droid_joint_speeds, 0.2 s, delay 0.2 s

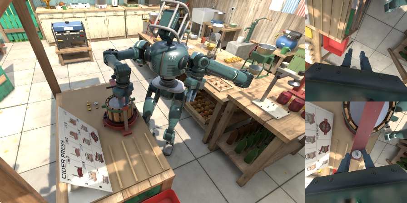R joints 101 12 -85 63 -84 102 151, 546 -55 269, 0 -2 -100, -99 15 0, 37. L joints 107 66 -76 121 -81 103 -63, 392 273 317, 26 0 -97, -84 49 -23, 24. Torso joints 380. Base. Camera 1095 348 846, -71 -30 -64, -42 90 5

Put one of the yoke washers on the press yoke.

[0.06, 0.20, 0.06, -0.07, 0.04, 0.05, -0.24, 0.62, 0.00, -0.02, 0.00, -0.01, 0.00, 0.00, 0.01, 0.79, 0.000, 0.000, 0.000, 0.00]
